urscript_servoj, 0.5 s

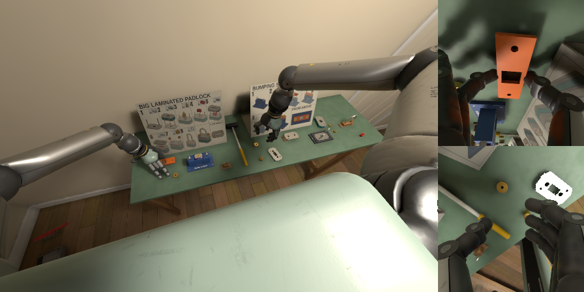R joints 101 60 -123 105 -65 -1 -93, 475 -366 994, 0 0 -100, -69 -73 0, 42, tips 0 -34 145, 23 26 147, 0 26 147, -23 26 146. L joints 69 39 -100 82 -53 1 -52, 534 175 874, -1 -31 -95, 100 -4 0, 31, tips 0 25 145, 23 -84 143, 0 -23 146, -23 -84 143. Torso joints 889. Base. Head -16 58. Camera 121 -20 1600, 50 -15 -85, -28 -96 0
servoj([1.7569, 1.0463, -2.1487, 1.8406, -1.1395, -0.0196, -1.6200]) # right
rq_move(170) # right
set_thumb([0.000, -0.034, 0.145]) # right
set_index([0.023, 0.026, 0.147]) # right
set_middle([0.000, 0.026, 0.147]) # right
set_ring([-0.023, 0.026, 0.146]) # right
servoj([1.2081, 0.6883, -1.7452, 1.4296, -0.9278, 0.0227, -0.9151]) # left
rq_move(193) # left
set_thumb([0.000, 0.025, 0.145]) # left
set_index([0.023, -0.084, 0.143]) # left
set_middle([0.000, -0.023, 0.146]) # left
set_ring([-0.023, -0.084, 0.143]) # left
set_torso([0.889])
set_base([0.000, 0.000, 0.0000])
set_head([-0.2856, 1.0209])

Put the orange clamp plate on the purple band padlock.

servoj([1.7377, 1.0343, -2.1500, 1.8209, -1.1224, -0.0234, -1.6265]) # right
rq_move(187) # right
set_thumb([0.000, -0.027, 0.145]) # right
set_index([0.023, 0.025, 0.146]) # right
set_middle([0.000, 0.025, 0.146]) # right
servoj([1.2343, 0.7138, -1.7304, 1.4825, -0.9601, 0.0178, -0.8884]) # left
rq_move(224) # left
set_thumb([0.000, 0.015, 0.142]) # left
set_index([0.023, -0.089, 0.140]) # left
set_middle([0.000, -0.007, 0.141]) # left
set_ring([-0.023, -0.089, 0.140]) # left
set_base([0.000, 0.000, 0.0004])
set_head([-0.2836, 1.0194])
